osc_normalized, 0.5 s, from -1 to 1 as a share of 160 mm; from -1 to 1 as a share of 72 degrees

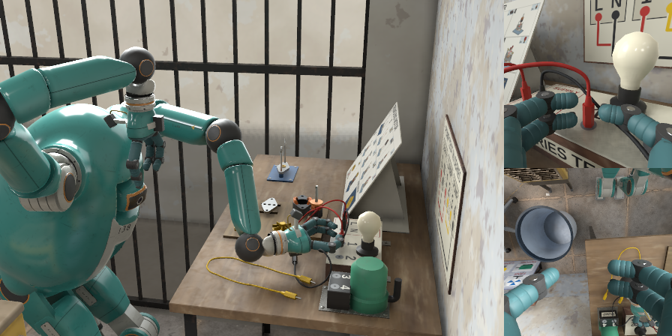R 298 -225 307, 0 0 -100, 0 100 0, 52, tips 0 -41 141, 12 28 131, -12 28 131. L 693 29 78, 88 47 1, 47 -88 -5, 20, tips 0 19 129, 12 -18 130, -12 -18 130. Base. Camera 777 -1304 778, -21 91 -37, 98 22 -1

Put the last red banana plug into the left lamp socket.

[0.195, -0.186, -0.323, 0.245, -0.040, -0.039, 0.53, 0.000, 0.087, -0.043, 0.000, -0.015, 0.003, 0.000, -0.015, 0.003, -0.153, 0.118, 0.238, -0.066, 0.062, 0.031, 0.25, 0.000, 0.087, 0.016, 0.000, -0.104, 0.030, 0.000, -0.101, 0.030, 0.000, 0.000, 0.000]
